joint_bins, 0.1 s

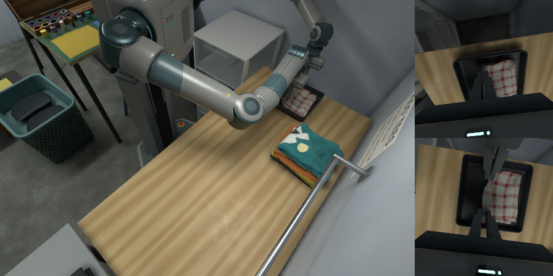R joints 67 -4 -80 81 -117 84 6, 564 206 837, 6 21 -98, 96 -27 0, 12. L joints 85 53 -103 99 90 -69 -60, 595 315 836, -2 -13 -99, 97 -26 1, 4. Torso joints 711. Base. Camera 581 -664 1608, -26 51 -82, 89 45 0

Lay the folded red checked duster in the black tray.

126 127 127 127 129 127 127 13 126 129 127 130 126 130 129 13 128 128 128 128
